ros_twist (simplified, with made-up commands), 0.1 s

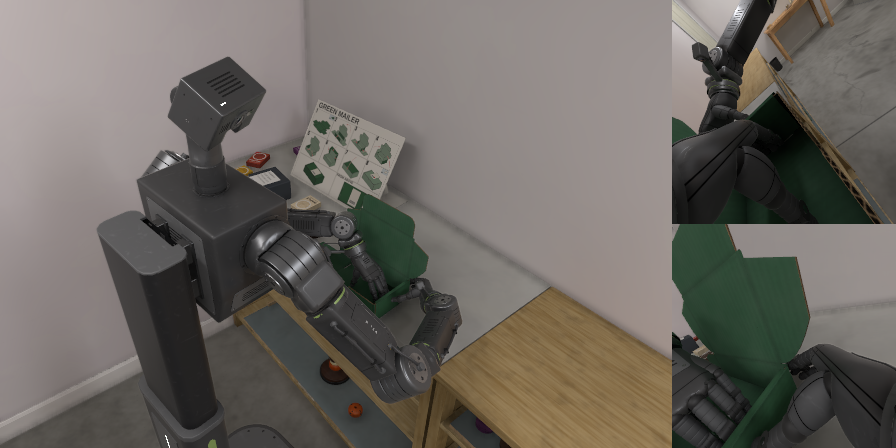R 500 -149 45, -20 84 -50, 98 21 -4, 81, tips 13 -8 103, 17 87 105, 3 89 105, -11 90 102, -23 87 86. L 440 -67 19, 0 -1 -100, 2 100 -1, 81, tips 13 10 103, 18 -89 104, 3 -89 106, -11 -90 102, -23 -87 86. Base. Camera -383 -779 1053, 57 57 -59, 71 -70 0

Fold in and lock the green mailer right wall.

right_twist: {linear: {x: -0.004, y: 0.018, z: -0.008}, angular: {x: 0.00, y: 0.00, z: 0.00}}
right_gripper: {position: 0.081}
right_thumb: {thumb_x: 0.000, thumb_y: 0.000, thumb_z: 0.000}
right_index: {index_x: 0.000, index_y: 0.000, index_z: 0.000}
right_middle: {middle_x: 0.000, middle_y: 0.000, middle_z: 0.000}
right_ring: {ring_x: 0.000, ring_y: 0.000, ring_z: 0.000}
right_little: {little_x: 0.000, little_y: 0.000, little_z: 0.000}
left_twist: {linear: {x: -0.002, y: -0.044, z: 0.009}, angular: {x: -0.17, y: -0.02, z: 0.00}}
left_gripper: {position: 0.080}
left_thumb: {thumb_x: 0.000, thumb_y: 0.000, thumb_z: 0.000}
left_index: {index_x: 0.000, index_y: 0.000, index_z: 0.000}
left_middle: {middle_x: 0.000, middle_y: 0.000, middle_z: 0.000}
left_ring: {ring_x: 0.000, ring_y: 0.000, ring_z: 0.000}
left_little: {little_x: 0.000, little_y: 0.000, little_z: 0.000}
cmd_vel: {linear: {x: 0.000, y: 0.000}, angular: {z: 0.00}}
